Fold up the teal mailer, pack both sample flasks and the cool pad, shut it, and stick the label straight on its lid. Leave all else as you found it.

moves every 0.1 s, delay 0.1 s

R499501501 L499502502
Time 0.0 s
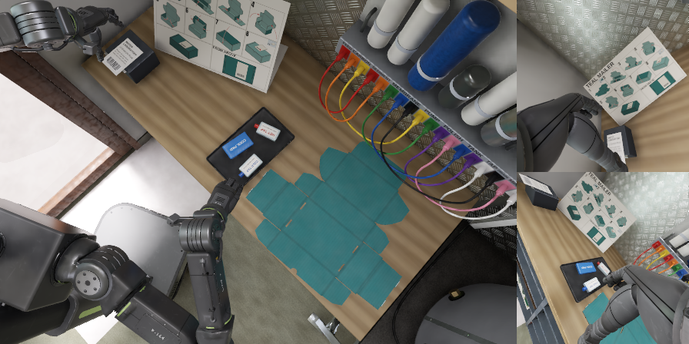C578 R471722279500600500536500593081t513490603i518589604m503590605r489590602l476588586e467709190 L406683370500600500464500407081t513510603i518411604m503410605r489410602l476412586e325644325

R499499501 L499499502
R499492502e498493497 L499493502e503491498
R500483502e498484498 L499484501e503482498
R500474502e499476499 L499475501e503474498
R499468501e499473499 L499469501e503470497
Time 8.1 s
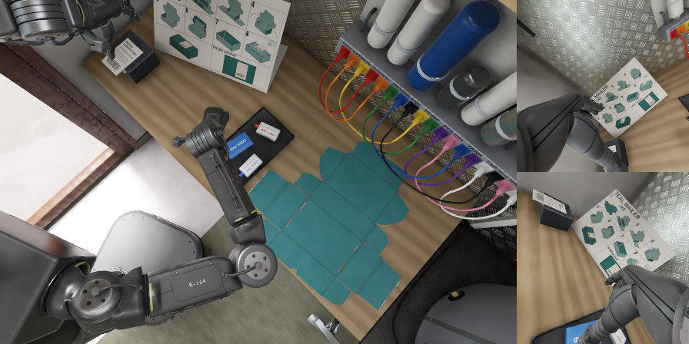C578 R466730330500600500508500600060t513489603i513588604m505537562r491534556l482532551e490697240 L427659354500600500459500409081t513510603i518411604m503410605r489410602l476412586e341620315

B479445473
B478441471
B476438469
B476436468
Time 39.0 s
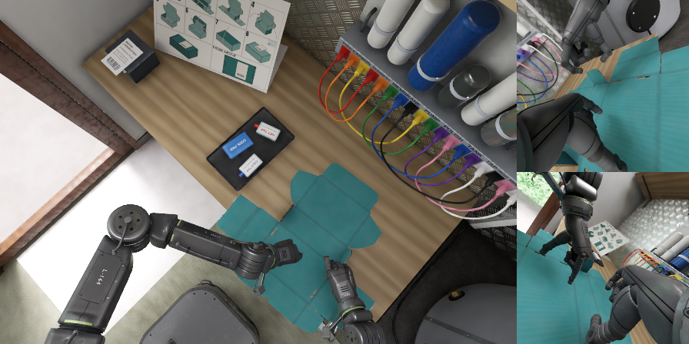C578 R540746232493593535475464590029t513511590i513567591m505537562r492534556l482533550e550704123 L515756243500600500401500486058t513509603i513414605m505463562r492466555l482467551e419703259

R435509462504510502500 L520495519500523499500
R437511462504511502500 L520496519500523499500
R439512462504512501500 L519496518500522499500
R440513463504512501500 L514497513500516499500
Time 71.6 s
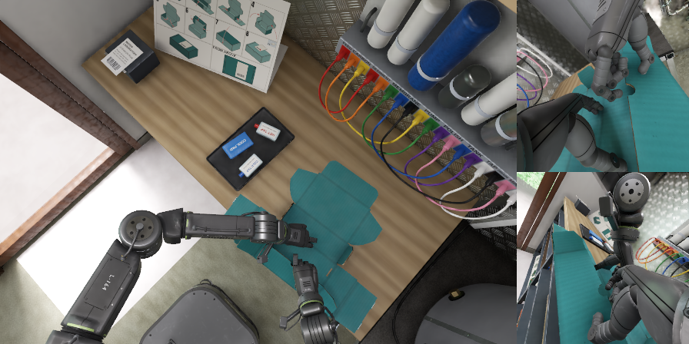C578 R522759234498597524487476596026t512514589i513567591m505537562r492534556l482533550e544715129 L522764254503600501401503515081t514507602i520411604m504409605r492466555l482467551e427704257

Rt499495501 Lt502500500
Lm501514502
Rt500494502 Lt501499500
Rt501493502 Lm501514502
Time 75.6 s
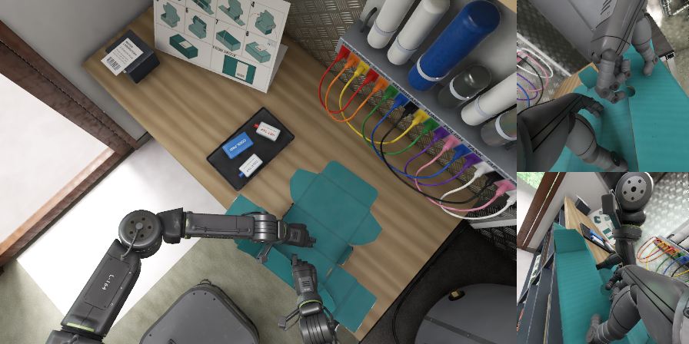C578 R522760233498597523487476596028t513511591i513567591m505537562r492534556l482533550e543716129 L522764254503600501401503515079t515507603i520411604m506418606r492466555l482467551e427704257

Lt501500500m500502502
Rt495500500 Lt501502500m500501501
Lt499503501m500499502
Rt495500500 Lt499503500m500498501
Lt498503500m500497502
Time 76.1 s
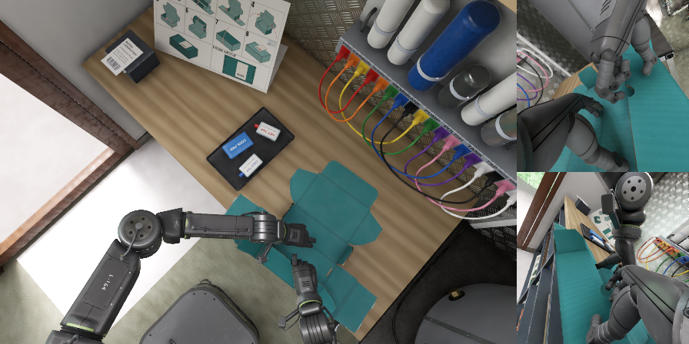C578 R522760233498597523487476596028t513511591i513567591m505537562r492534556l482533550e543716129 L522764254503600501401503515081t516508603i520411604m506417606r492466555l482467551e427704257

Lt497503499m501496501
Lt496502499m501494501
Lm501493500
Lt498500499m500492500
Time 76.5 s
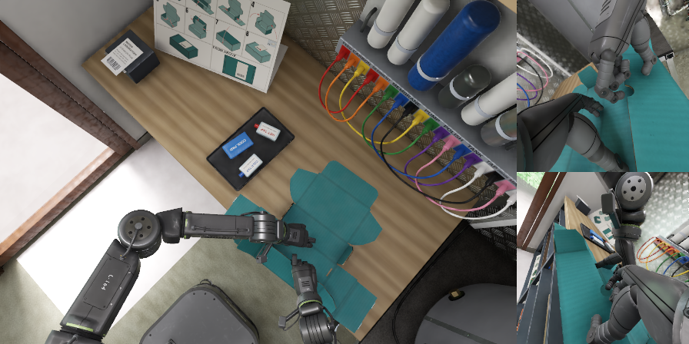C578 R521760233498597524487476596028t513511591i513567591m505537562r492534556l482533550e543716129 L522764254503600501401503515081t513511603i520411604m506416606r492466555l482467551e426704257

Lt499500500m500492500
Lt500500501m500491500
Lt501499501m500490500
Rt496500500 Lm500489500
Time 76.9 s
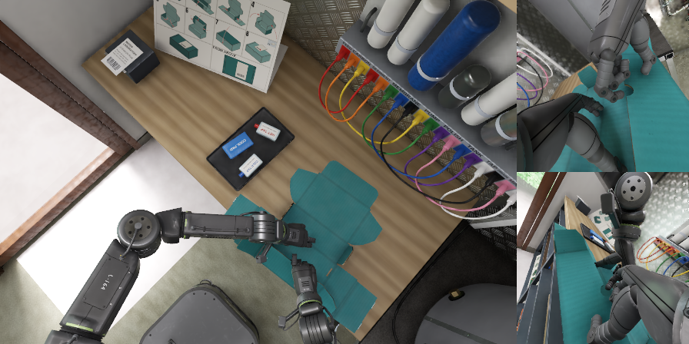C578 R521760233498597524487476596029t512511591i513567591m505537562r492534556l482533550e543716129 L521764254503600501401503515081t512511603i520411604m506415605r492466555l482467551e426704257

Lm500488500
Lm500487499
Lt501500500m500488499
Rt497500500 Lm500491499
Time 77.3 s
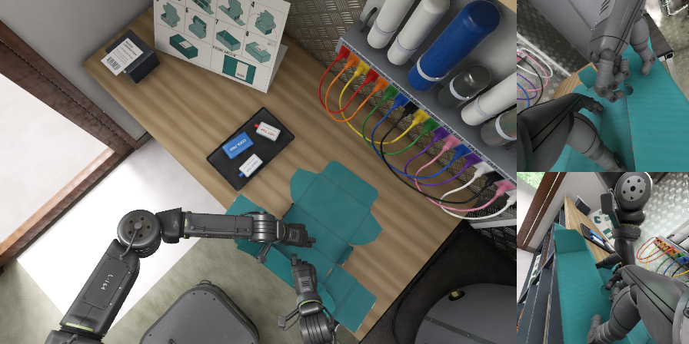C578 R521760233498597524487476596029t512511590i513567591m505537562r492534556l482533550e543716129 L521764254503600501401503515081t512511603i520411604m506409605r492466555l482467551e426704257

hold
Lm500498500
Lt502498501m500500501
Lm500503501
Lm500504501
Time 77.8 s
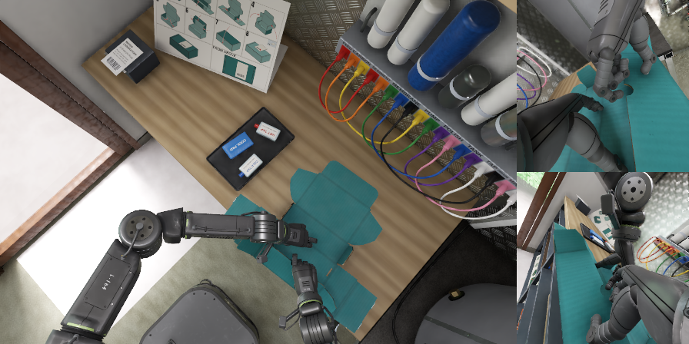C578 R522760234498597523487476596028t513511590i513567591m505537562r492534556l482533550e543716129 L522765254502600501401502515081t512512603i520411604m506402604r492466555l482467551e427704257

Lm500506501
R502506503 Lt502497501m500507502
R502501502 Lm499509502
R501493501 Li501499500m499510503
R499486498 Lt502496502m499511503
R496480494t495501500 Lm499513503
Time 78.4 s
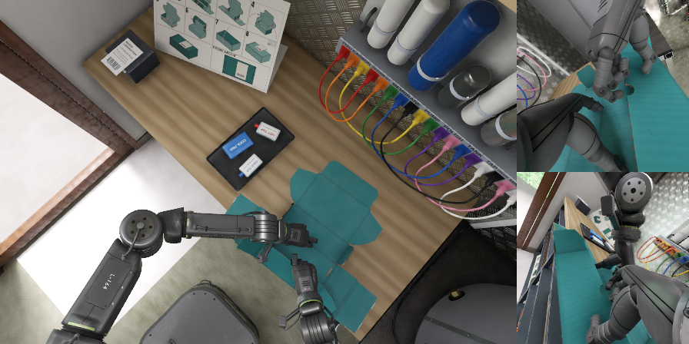C578 R522759234497597523487477596029t513510591i513567591m505537562r492534556l482533550e544716129 L522765254502600500401502515081t513513602i520411604m506403604r492466555l482467551e427704257

R492478490 Lt501494502i500500499m499514503
R489476486t498501500 Lt500494502i500501500m499514503
R487475483 Lt500493502m499515503
R486471482t500501500 Lm499516503
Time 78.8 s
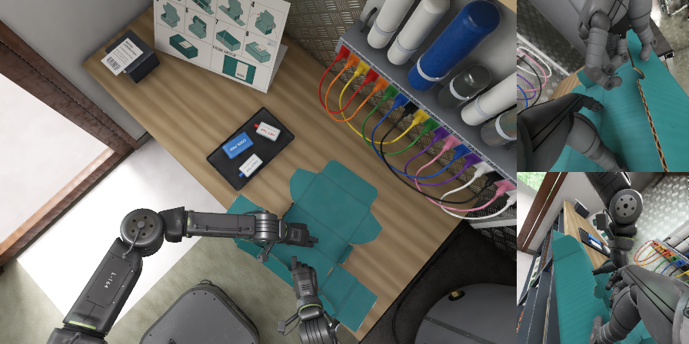C578 R520753231497597524487476596029t509511591i513567591m505537562r492534556l482533550e545714127 L522765254502600500401502515081t514513602i520411604m506404604r492466555l482467551e427704257

R486468483t501501500e509487489 Lt500492502m499518503
R489472487 Li499500500m499519503
R493481492t503500500 Lt500491503m499520504
Rt503499500 Lm499521504
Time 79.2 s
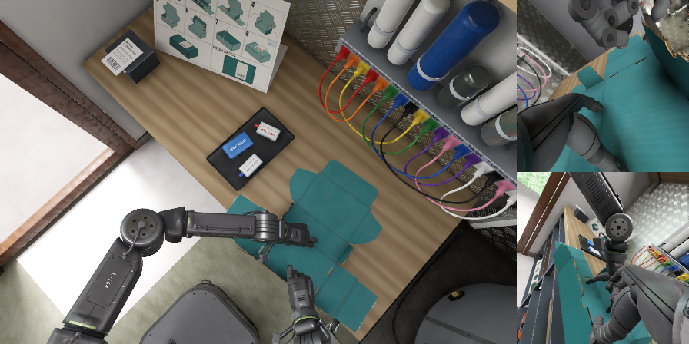C578 R516744226497597525487475596028t510512591i513567591m505537562r492534556l482533550e547711124 L522765254502600500401502515081t513513602i520411604m505405604r492466555l482467551e427704257

Lm499520503
Lt500492502m499520502
Lm499519502
Li501499500
Rt500500501i500501502m500500501
